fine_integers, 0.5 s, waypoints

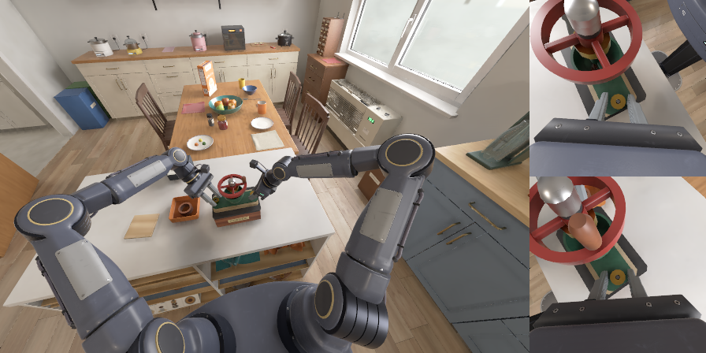R 508 -69 118, 28 47 -84, 86 -50 0, 35. L 509 87 122, -28 -47 -84, -86 51 1, 35. Base. Camera 51 -17 718, 66 -15 -73, -22 -98 0
50778,-6916,11831,-24007,-13771,-7129,3511,50903,8728,12176,12921,-22653,3803,3486,0,0,0

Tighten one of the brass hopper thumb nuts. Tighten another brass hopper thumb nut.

50850,-6859,11862,-14842,-21592,-4464,3511,50966,8824,12215,22374,-15613,6714,3486,5,-3,-10
